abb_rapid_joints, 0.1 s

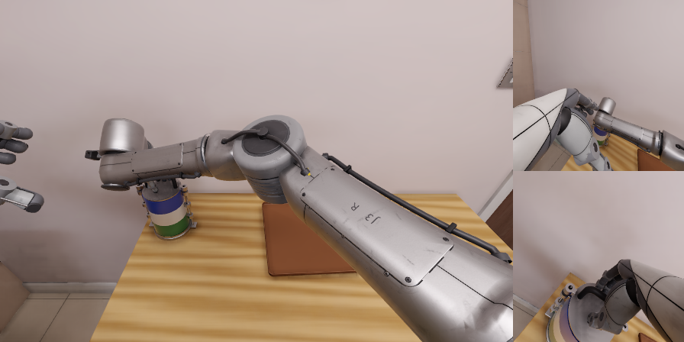R joints 100 -5 -94 53 67 -70 92, 708 256 190, 0 0 -100, 100 -9 0, 34, tips 14 25 134, 25 76 136, 6 76 135, -11 76 131. L joints -20 108 80 142 -84 78 -56, 357 226 502, 49 -56 -67, -78 -63 -5, 104, tips 9 10 133, 25 -112 135, 7 -113 135, -11 -113 131. Torso joints 709. Camera 140 -2 642, 80 -5 -60, -6 -100 0
T_ROB_R: MoveAbsJ [99.9,-4.8,-93.6,53.5,67.2,-70.0,92.2], vmax, fine, tool0;
T_ROB_R: g_MoveTo 34.2;
T_ROB_R: Set_thumb [14.4,25.2,134.1];
T_ROB_R: Set_index [25.0,75.6,135.5];
T_ROB_R: Set_middle [6.2,75.7,135.1];
T_ROB_R: Set_ring [-11.4,75.9,131.1];
T_ROB_L: MoveAbsJ [-20.4,108.1,79.6,142.1,-84.3,78.4,-55.8], vmax, fine, tool0;
T_ROB_L: g_MoveTo 103.7;
T_ROB_L: Set_thumb [8.8,9.9,133.1];
T_ROB_L: Set_index [24.9,-112.5,134.8];
T_ROB_L: Set_middle [6.5,-112.5,135.3];
T_ROB_L: Set_ring [-11.4,-113.2,131.3];
Set_torso [708.5];

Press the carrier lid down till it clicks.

T_ROB_R: MoveAbsJ [99.2,-5.5,-94.2,52.6,66.8,-69.5,92.3], vmax, fine, tool0;
T_ROB_R: g_MoveTo 33.4;
T_ROB_R: Set_thumb [14.1,25.6,134.2];
T_ROB_R: Set_index [25.0,75.8,135.7];
T_ROB_R: Set_middle [6.2,75.8,135.1];
T_ROB_L: MoveAbsJ [-20.5,108.0,79.5,141.9,-84.4,78.3,-56.0], vmax, fine, tool0;
